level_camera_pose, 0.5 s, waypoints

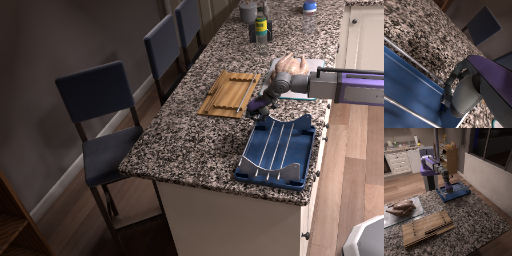R 128 980 1306, 2 100 4, -93 0 37, 0, tips 18 39 104, 20 53 102, 7 32 73, -8 28 67, -16 31 59. Base. Camera 1072, -9 59 80, 99 16 0
R532745577502600504407500537000t500500500i500500500m500500500r500500500l500500500 B500500500

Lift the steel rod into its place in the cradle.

R532745576502600504407500537000t500497500i499504501m500500503r500500502l500500503
